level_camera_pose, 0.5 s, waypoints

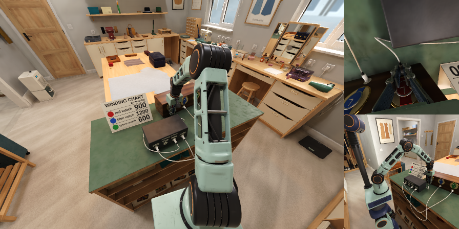R 1 606 644, -9 98 15, -85 0 -52, 11. Camera 1558, 0 70 71, 100 0 0
R500651411491598515415500448011

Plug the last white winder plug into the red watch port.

R500652411491599514415500448028
